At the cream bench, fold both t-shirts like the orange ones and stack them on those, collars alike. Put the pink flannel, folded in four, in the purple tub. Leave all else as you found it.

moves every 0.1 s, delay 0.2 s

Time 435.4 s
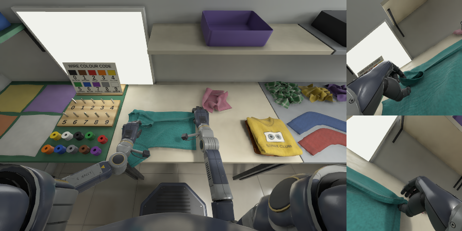C555 R531650358492577563501437577025t515527624i521567625m504567625r487568622l472570609e541628228 L455649337509579560499560420013t515473624i515433626m506457574r490460566l478461560e388602242 E500555

R501499499499500500500
hold
hold
R502499498499500500500t500497500i500502500m500502500r500503500l500503500 L500499498497500500500t500502500i500498500
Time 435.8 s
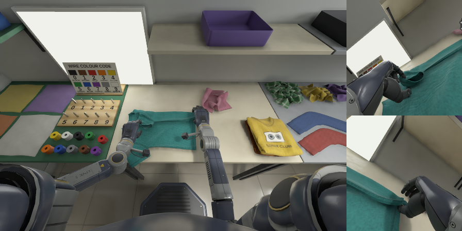C555 R531650358492579561501438579031t515524624i521570625m504570625r487570622l472572609e541628228 L455649337509580559499559419019t515477624i515429626m506457574r490460566l478461560e388601243 E500555

R503499496496500500500t500496500i500504500m500504500r500504500l500504500 L500499496495500500500t500504500i500497500
R505499494493500500500t500493500i500506500m500506500r500506500l500506500 L500498494493500501500t500506500i500495500
R506498493491500500500t500496500i500503500m500503500r500503500l500503500 L500497493491499501500t500504500i500497500
R506496494490500500500t500493500i500507500m500507500r500507500l500506500 L500496494488499501500t500506500i500494500
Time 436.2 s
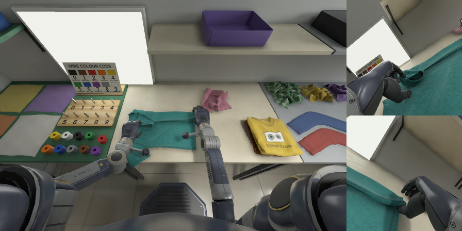C555 R532650357492580559501441581035t515522624i521572625m504572625r487573622l472575609e541628228 L455649336509583555500556417022t515478624i515427626m506457574r490460566l478461560e387600243 E500555

R505495495488500500500 L500496495487499501500t500503500i500497500
R503494498487500500500 L500494498487500502500t500505500i499495500
R501491500486500500500 L499490500487500502500t500503500
R501486501486500499500 L499485502488499502500t500504500i500497500
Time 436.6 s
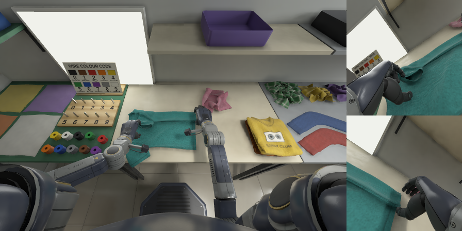C555 R534649354492589546501454589049t514515624i521579625m504579626r487580622l472581609e543629231 L454648333508591541500541409031t515485624i515422626m506457574r490460566l478461560e384595249 E500555

R500482501487500498500e550499545 L499481503489499503500i500498500
R499480502488501498500e548493548 L500480504490499503500
R500481502489501498500e538489546 L501481504492499503500
R498484502492500498500 L500485504494499502500
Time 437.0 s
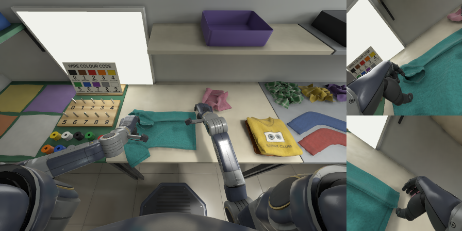C555 R534643354493596527500473596052t514514624i521580625m504581625r487581622l472582609e560630246 L453642333504597524499524403036t515489624i515418626m506457574r490460566l478461560e381586261 E500555

R498488501495500498500 L499488503496500502500
R499493500497500499500 L499493501498500501500
hold
hold
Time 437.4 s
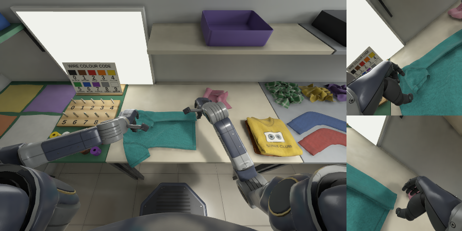C555 R533637354497599515501485599052t514514624i521580625m504581625r487581622l472582609e572626261 L453635335500599514499514401037t515489624i515418626m506457574r490460566l478461560e380580269 E500555

hold
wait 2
Lt500503500i501496500m500500504r500500501
Lt500510501i502488501m499497521r500502512l501501504
Lt500517500i505482499m498475542r499488541l501500525
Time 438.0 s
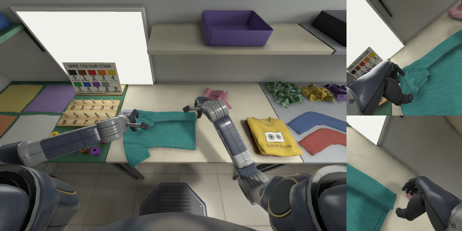C555 R533636355497599514500486599052t514514624i521580625m504581625r487581622l472582609e572626263 L453635335500599514500514401037t515489624i515418626m506457574r490460566l478461560e381579270 E500555

Lt501519498i505483498m498451543r497456553l497476545
Li504489498m499443528r498439541l492442539
Lt500507499i502494499m500466509r499451515l492438516
Lm500482501r500472500l496462498
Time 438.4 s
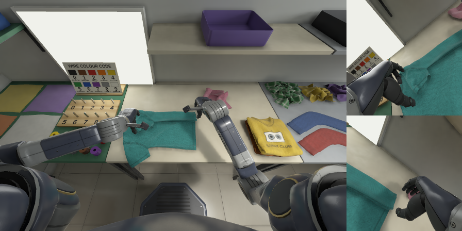C555 R533636355497599514500486599052t514514624i521580625m504581625r487581622l472582609e572626262 L453635335500599514500514401073t515505624i519400625m504434616r489449608l479460587e381579270 E500555

Lm500493499r500487498l500485494
Ll501494497
B499500500
Lm500499500 B493502500
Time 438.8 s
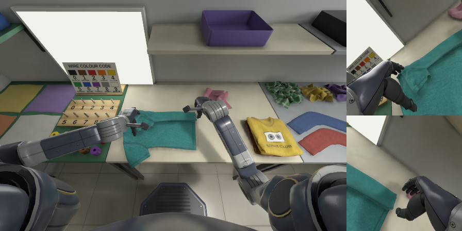C555 R533636355497599514500486599052t514514624i521580625m504581625r487581622l472582609e572626262 L453635335500599514500514401096t515512623i521394624m504396626r487396622l472399604e381579270 E500555

B480504500
B466507500
B454509500
B446512499
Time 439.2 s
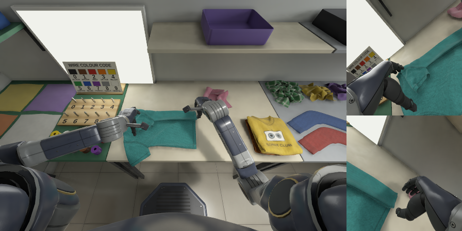C555 R533637354497599513500487599052t514514624i521580625m504581625r487581622l472582609e572625260 L453635334500599513499513401096t515512623i521394624m504394625r487393622l472396602e380579267 E500555

L500499498 B442513499
B442512500
B445511500
B452510500
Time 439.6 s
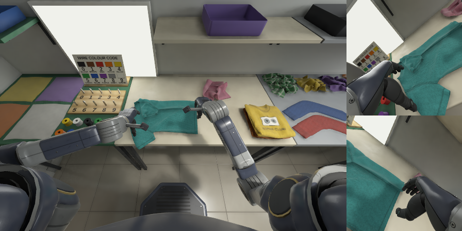C555 R533636354497599514500486599052t514514624i521580625m504581625r487581622l472582609e572626262 L453635335500599514500514401096t515512623i521394624m504394625r487393622l472396602e380579270 E500555

B461508499
B473506500
B487503500
hold
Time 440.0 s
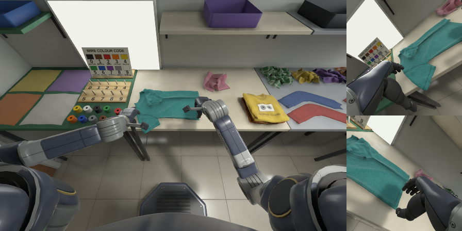C555 R533636355497599514500486599052t514514624i521580625m504581625r487581622l472582609e573626264 L453635336500599514500514401096t515512623i521394624m504394625r487393622l472396602e381579271 E500555

hold
hold
hold
hold
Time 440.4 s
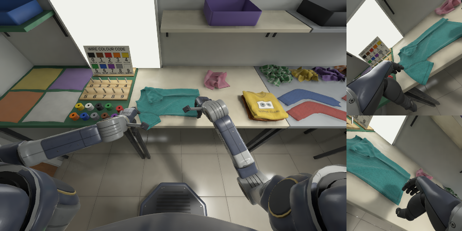C555 R533637355497599514500486599052t514514624i521580625m504581625r487581622l472582609e572626262 L453635335500599514500514401096t515512623i521394624m504394625r487393622l472396602e381579270 E500555

hold
hold
hold
hold
